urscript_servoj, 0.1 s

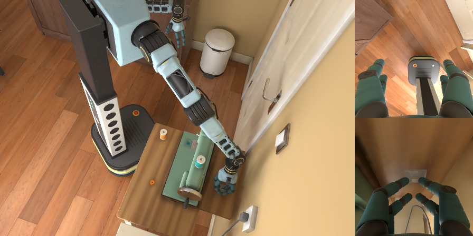R joints 11 75 -71 48 90 -42 25, 152 -722 33, -29 -28 -92, 70 -71 0, 17, tips 19 -17 131, 19 17 131, -19 11 129, -19 -11 129. L joints 23 21 -40 94 31 -97 129, 437 136 120, 0 0 -100, 0 -100 0, 112, tips 19 66 131, 19 -66 131, -19 -66 131, -19 66 131. Torso joints 791. Base. Camera -312 -855 1308, 33 38 -86, 83 -54 8
servoj([0.1960, 1.3097, -1.2369, 0.8435, 1.5701, -0.7414, 0.4389]) # right
rq_move(216) # right
set_thumb([0.019, -0.017, 0.131]) # right
set_index([0.019, 0.017, 0.131]) # right
set_middle([-0.019, 0.011, 0.129]) # right
set_ring([-0.019, -0.011, 0.129]) # right
servoj([0.3948, 0.3715, -0.7061, 1.6333, 0.5340, -1.7008, 2.2539]) # left
rq_move(0) # left
set_thumb([0.019, 0.066, 0.131]) # left
set_index([0.019, -0.066, 0.131]) # left
set_middle([-0.019, -0.066, 0.131]) # left
set_ring([-0.019, 0.066, 0.131]) # left
set_torso([0.791])
set_base([0.000, 0.000, 0.0000])

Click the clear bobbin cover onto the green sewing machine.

servoj([0.2220, 1.4254, -1.2428, 1.0768, 1.4467, -0.7697, 0.5735]) # right
rq_move(249) # right
set_thumb([0.019, -0.013, 0.129]) # right
set_index([0.019, 0.013, 0.130]) # right
set_middle([-0.019, 0.013, 0.129]) # right
set_ring([-0.019, -0.013, 0.130]) # right
servoj([0.3938, 0.3732, -0.7049, 1.6343, 0.5350, -1.7000, 2.2530]) # left
set_base([0.000, 0.000, -0.0001])
